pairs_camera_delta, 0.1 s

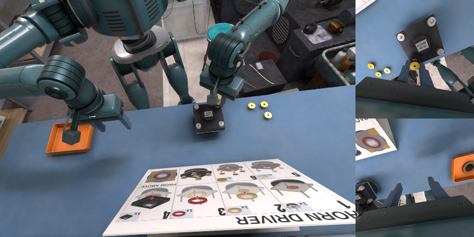R -179 22 492, 12 45 88, -99 11 8, 68. L 132 -58 566, 13 44 89, -81 -47 35, 24. Base. Camera 587, -13 -44 -89

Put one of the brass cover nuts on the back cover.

R: position x=+0 y=+0 z=+0 | L: position x=+1 y=+1 z=+1 rotation rx=+4.0 ry=+12.3 rz=+25.4 grip=-9 | base forward=+0 left=+0 turn_left=+0.0
